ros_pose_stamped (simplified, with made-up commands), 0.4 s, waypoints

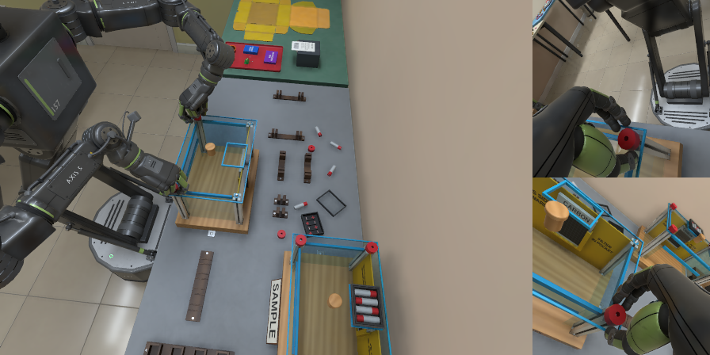R 420 -182 211, -1 -1 -100, 100 -6 -1, 30, tips 15 25 125, 24 70 125, 6 68 125, -10 42 56, -22 42 51. L 423 98 212, 0 1 -100, 79 61 0, 32, tips 15 -23 124, 24 -70 126, 6 -71 125, -10 -40 59, -22 -40 53. Base. Camera 701 -570 892, -3 55 -83, 100 9 3
right_pose: {position: {x: 0.4199, y: -0.1825, z: 0.2114}, orientation: {x: -0.729, y: -0.685, z: 0.007, w: 0.002}}
right_gripper: {position: 0.0297}
right_thumb: {thumb_x: 0.0153, thumb_y: 0.0246, thumb_z: 0.1246}
right_index: {index_x: 0.0237, index_y: 0.0701, index_z: 0.1253}
right_middle: {middle_x: 0.0060, middle_y: 0.0684, middle_z: 0.1249}
right_ring: {ring_x: -0.0100, ring_y: 0.0421, ring_z: 0.0563}
right_little: {little_x: -0.0218, little_y: 0.0415, little_z: 0.0514}
left_pose: {position: {x: 0.4229, y: 0.0975, z: 0.2123}, orientation: {x: -0.442, y: -0.897, z: -0.003, w: 0.001}}
left_gripper: {position: 0.0325}
left_thumb: {thumb_x: 0.0150, thumb_y: -0.0228, thumb_z: 0.1243}
left_index: {index_x: 0.0244, index_y: -0.0699, index_z: 0.1257}
left_middle: {middle_x: 0.0060, middle_y: -0.0707, middle_z: 0.1251}
left_ring: {ring_x: -0.0102, ring_y: -0.0398, ring_z: 0.0594}
left_little: {little_x: -0.0219, little_y: -0.0401, little_z: 0.0530}
base: {forward: 0.0000, left: 0.0000, turn_left: 0.000}

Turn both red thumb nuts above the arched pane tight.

right_pose: {position: {x: 0.4200, y: -0.1834, z: 0.2114}, orientation: {x: -0.434, y: -0.901, z: 0.004, w: 0.000}}
right_gripper: {position: 0.0301}
right_thumb: {thumb_x: 0.0154, thumb_y: 0.0242, thumb_z: 0.1247}
right_index: {index_x: 0.0238, index_y: 0.0704, index_z: 0.1253}
right_middle: {middle_x: 0.0060, middle_y: 0.0680, middle_z: 0.1250}
right_ring: {ring_x: -0.0105, ring_y: 0.0416, ring_z: 0.0568}
right_little: {little_x: -0.0211, little_y: 0.0407, little_z: 0.0522}
left_pose: {position: {x: 0.4217, y: 0.0980, z: 0.2126}, orientation: {x: -0.078, y: -0.997, z: -0.003, w: -0.002}}
left_gripper: {position: 0.0314}
left_thumb: {thumb_x: 0.0154, thumb_y: -0.0235, thumb_z: 0.1242}
left_index: {index_x: 0.0244, index_y: -0.0702, index_z: 0.1257}
left_middle: {middle_x: 0.0060, middle_y: -0.0697, middle_z: 0.1251}
left_ring: {ring_x: -0.0102, ring_y: -0.0402, ring_z: 0.0644}
left_little: {little_x: -0.0205, little_y: -0.0385, little_z: 0.0582}
